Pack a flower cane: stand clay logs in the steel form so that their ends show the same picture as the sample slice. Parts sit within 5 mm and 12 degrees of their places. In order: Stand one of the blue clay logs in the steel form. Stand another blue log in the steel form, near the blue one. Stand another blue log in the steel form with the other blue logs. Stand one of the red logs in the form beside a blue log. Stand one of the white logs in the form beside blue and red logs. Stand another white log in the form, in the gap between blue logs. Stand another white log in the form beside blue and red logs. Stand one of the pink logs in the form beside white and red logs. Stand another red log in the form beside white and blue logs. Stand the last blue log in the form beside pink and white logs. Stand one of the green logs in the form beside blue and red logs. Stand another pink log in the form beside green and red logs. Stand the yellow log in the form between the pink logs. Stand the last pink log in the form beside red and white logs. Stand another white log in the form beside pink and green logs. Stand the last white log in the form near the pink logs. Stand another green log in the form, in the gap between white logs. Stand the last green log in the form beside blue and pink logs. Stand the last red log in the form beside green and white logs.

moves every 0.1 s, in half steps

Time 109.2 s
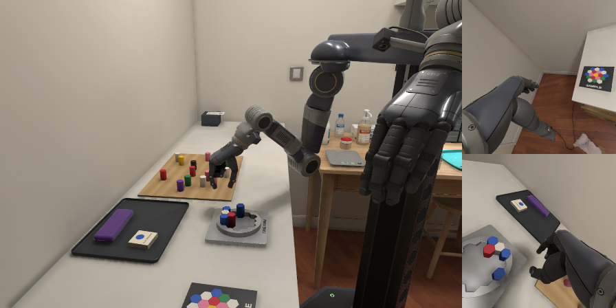C520 R493604474499600494400499494020t515523624i516571626m506543574r490540566l478539559e567602515 L554541344500600500579500561096t515512623i521394624m504394625r487393622l472396602e637535349

R494500589493536500500
R493500587493534500500
R494500585494534501500
R495500583494536501500
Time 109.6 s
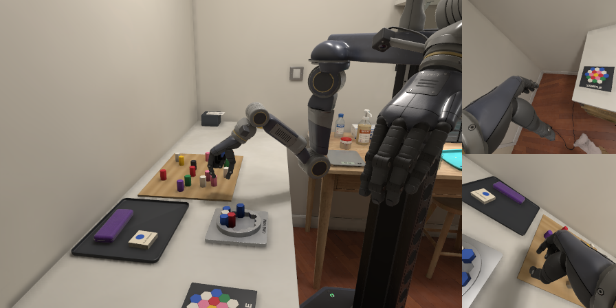C520 R491605492497599489402499521020t515523624i516571626m506543574r490540566l479539560e575603512 L553541344500600500579500561096t515512623i521394624m504394625r487393622l472396602e637535349

R495500583494536501500
R494498582494536501500
R495500580493536503500
R495500580493536503500
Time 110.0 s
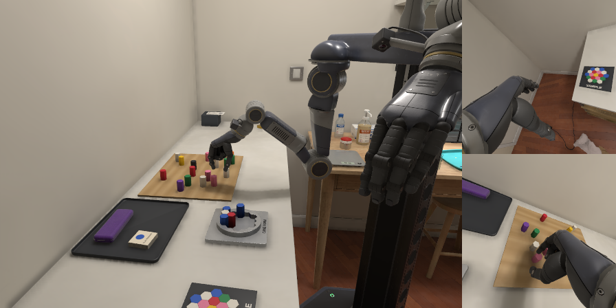C520 R489605510492598485412500547020t515523624i516571626m506543574r490540566l479539560e578604510 L553541344500600500579500561096t515512623i521394624m504394625r487393622l472396602e637535349

R495500583495536504500
R494500585495536504500
R494500585495534504500
R496498586495534504500e489498517
